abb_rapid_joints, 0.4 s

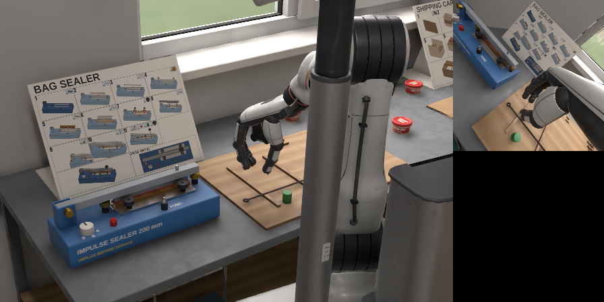R joints 22 -7 129 33 49 -94, 506 -52 112, 1 1 -100, 88 48 1, 29, tips 21 41 176, 34 91 178, 9 91 178, -14 57 93, -31 56 85. Torso joints 388. Base. Camera -729 631 887, 80 -39 -47, -43 -90 1
MoveAbsJ [22.4,-7.1,128.9,32.6,49.3,-94.2], vmax, fine, tool0;
g_MoveTo 28.8;
Set_thumb [21.1,41.2,176.4];
Set_index [34.1,91.2,178.2];
Set_middle [8.6,91.5,178.1];
Set_ring [-14.3,57.1,93.5];
Set_little [-30.6,55.7,84.5];
Set_torso [388.5];
Set_base [0.0,0.0,0.0];

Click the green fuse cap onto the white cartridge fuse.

MoveAbsJ [30.5,-10.1,137.0,37.5,40.8,-92.1], vmax, fine, tool0;
g_MoveTo 29.5;
Set_thumb [21.2,41.0,176.4];
Set_index [34.1,91.1,178.2];
Set_middle [8.6,91.7,178.2];
Set_ring [-14.6,57.1,93.8];
Set_little [-29.8,55.6,84.7];
Set_base [0.1,0.1,0.0];
